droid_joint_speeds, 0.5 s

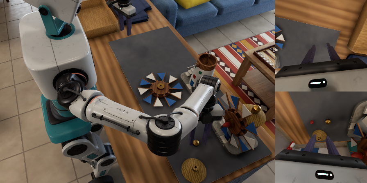R joints 110 55 -122 93 -91 94 -37, 442 -435 942, -17 -35 -92, 94 -33 -5, 44. L joints 108 64 -105 114 98 -88 -112, 410 301 981, 0 0 -100, -34 94 0, 50. Torso joints 381. Base. Camera 78 -693 1770, 23 56 -79, 92 -38 -1

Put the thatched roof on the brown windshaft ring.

[-0.20, 0.06, -0.11, -0.29, -0.06, 0.01, 0.39, 0.65, 0.00, 0.00, 0.00, 0.00, 0.00, 0.00, 0.00, 0.61, 0.000, 0.000, 0.000, 0.000]
